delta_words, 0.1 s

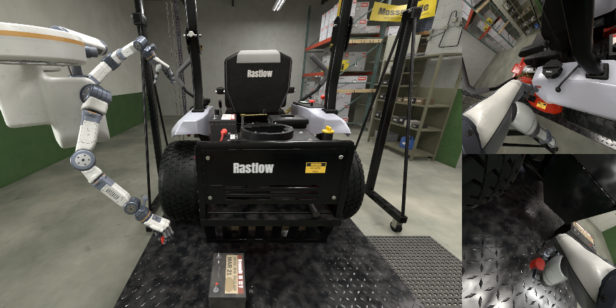R -326 696 798, 0 100 1, 100 0 8, 18, tips 14 31 124, 21 63 126, 4 66 126, -12 58 122, -28 61 109. L -393 4 1309, 0 100 0, -72 0 -70, 96, tips 15 12 123, 21 -106 124, 4 -106 125, -13 -107 122, -28 -104 102. Camera 1476, 0 33 94, 100 1 0

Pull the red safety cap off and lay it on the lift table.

R down 19 close 15t502519494i499487496m500492497l500499500 L down 20
